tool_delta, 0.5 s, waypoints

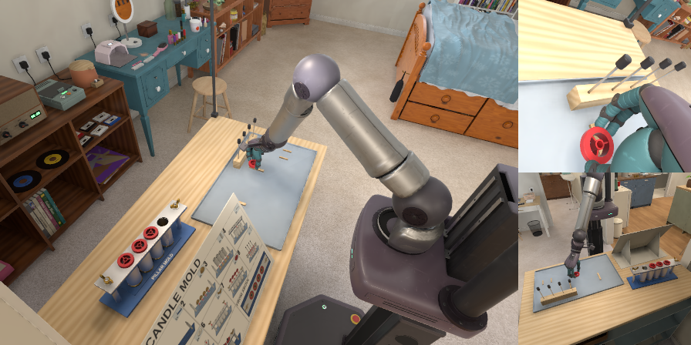R 43 801 880, 0 100 1, -40 0 91, 35, tips 15 21 124, 24 71 125, 6 71 125, -10 42 56, -22 42 51. Base. Camera 891, 5 70 72, 100 -8 0

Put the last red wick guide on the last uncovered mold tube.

R642385447500500444485t501508499i499496499m500496499r500500500l500500500 B500500500
